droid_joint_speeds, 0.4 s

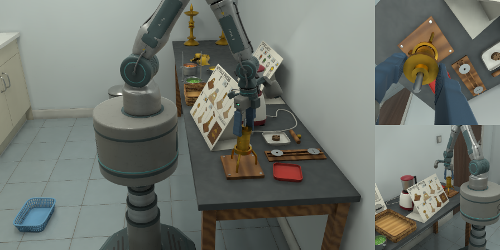R joints 22 26 129 8 20 29, 436 -151 177, 10 1 -99, 85 52 9, 58. Torso joints 232. Base. Camera -17 -1344 825, 15 88 -45, 98 -17 -1

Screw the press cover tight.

[0.00, 0.04, -0.06, -0.54, 0.02, 2.23, 0.49, 0.000, 0.000, 0.000, 0.000]
